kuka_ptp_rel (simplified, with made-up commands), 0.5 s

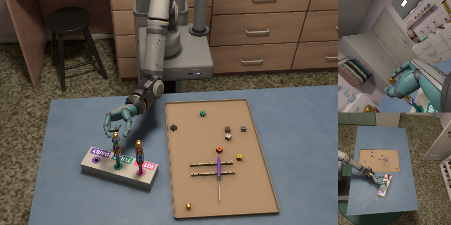R joints 4 33 -6 111 34 -55 72, 626 -168 1016, 100 1 -5, 1 -100 0, 18, tips 13 18 104, 13 61 105, 5 37 63. Torso joints 515. Base. Camera 1371 -81 1852, -70 5 -71, 8 100 0

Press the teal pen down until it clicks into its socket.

PTP_REL {A1 0.38, A2 -0.16, A3 -0.20, A4 0.24, A5 -0.67, A6 0.14, A7 0.48}
GRIP(18.6)
